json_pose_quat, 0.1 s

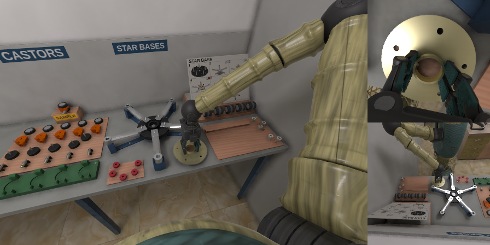R 550 -257 35, 0 0 -100, -17 -98 0, 51. Base. Head -24 42. Camera 127 -35 625, 68 -30 -66, -40 -91 0
{"arm": {"position": [0.550, -0.257, 0.035], "rotation": [0.001, 0.996, -0.087, -0.002], "gripper": 0.051}, "base": [0.000, 0.000, 0.000], "head": [-0.417, 0.725]}

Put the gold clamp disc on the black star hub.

{"arm": {"position": [0.550, -0.258, 0.045], "rotation": [0.001, 0.997, -0.083, -0.002], "gripper": 0.038}, "head": [-0.415, 0.725]}
